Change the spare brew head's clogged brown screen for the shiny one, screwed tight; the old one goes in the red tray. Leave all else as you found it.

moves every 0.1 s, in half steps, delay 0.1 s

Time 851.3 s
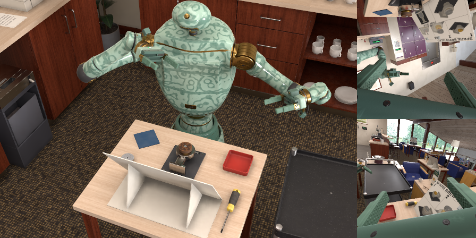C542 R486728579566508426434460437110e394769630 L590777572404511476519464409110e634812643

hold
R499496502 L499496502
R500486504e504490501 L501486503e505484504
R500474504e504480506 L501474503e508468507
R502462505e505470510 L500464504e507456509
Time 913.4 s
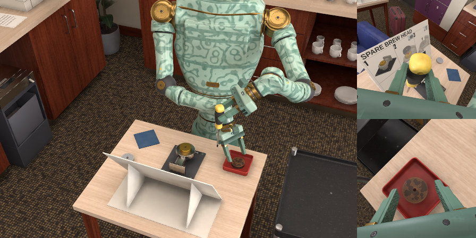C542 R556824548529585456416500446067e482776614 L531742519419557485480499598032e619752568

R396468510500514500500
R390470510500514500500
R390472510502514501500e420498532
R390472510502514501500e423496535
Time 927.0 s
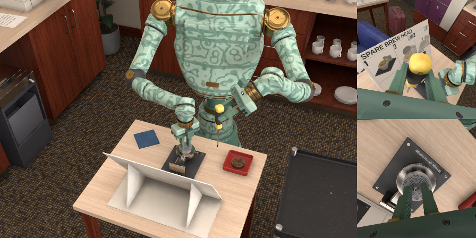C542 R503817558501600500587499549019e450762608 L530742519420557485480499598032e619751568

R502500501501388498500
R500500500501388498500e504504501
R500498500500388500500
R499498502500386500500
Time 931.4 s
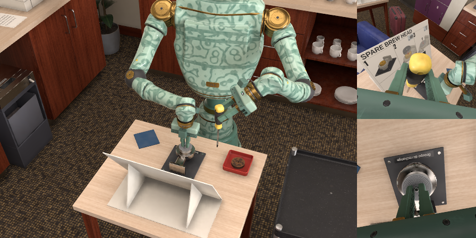C542 R503817558500600500590500456010e450762608 L530742520420557485480499598032e619752568

R502500501500596500509
R502500501500520500500
R499500502500436500500
R497498501501396498500
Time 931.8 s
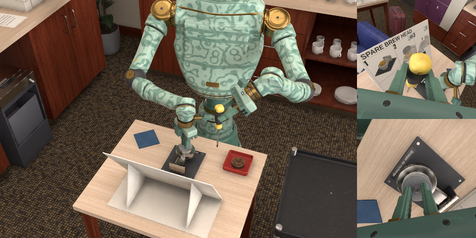C542 R503817558500600501553501415019e450762608 L530742520420557485480499598032e619752568

R498498499501388498500e500504504
R500498500501386498500
R502500501501386498500
R499500502501388498500
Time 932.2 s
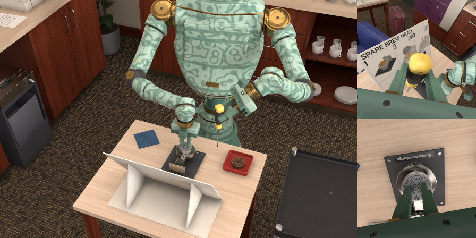C542 R503817558500600500598500479019e450762608 L530742520420557485480499598032e619751568

R499500502500388500500
R500498500500388500500
R502498501501386498500e504504501
R500498500501386498500
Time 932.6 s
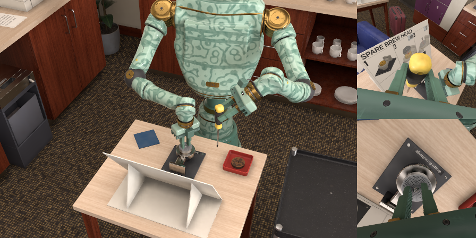C542 R503817558500600500587500549019e450762608 L530742519420557485480499598032e619752568

R499500502501388498500
R499500502500388500500
R500500500500388500500
R500498500501388498500
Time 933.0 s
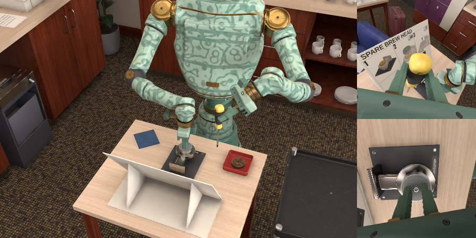C542 R503817558500600500511500599019e450762608 L530742520420557485480499598032e619752568

R502498501501388498500e501504503
R499498502500386500500
R499500502500386500500
R500500500501388498500
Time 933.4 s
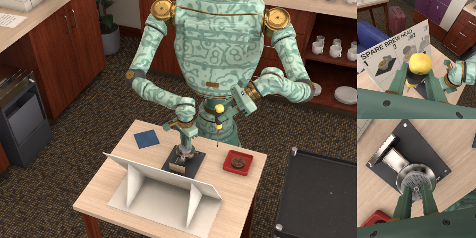C542 R503816558500600500433500575019e450762608 L530742519420557485480499598032e619752568

R500500500501388498500
R500498500501388498500
R499498502501388498500e503504503
R499500502501388498500
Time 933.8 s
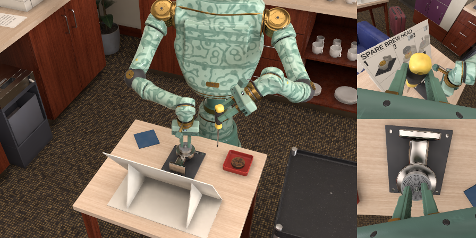C542 R503817558500600500400500501019e450762608 L530742519420557485480499598032e619752568

R502500501501388498500
R502500501500388500500
R500498500500404500490
R499498502500480500500
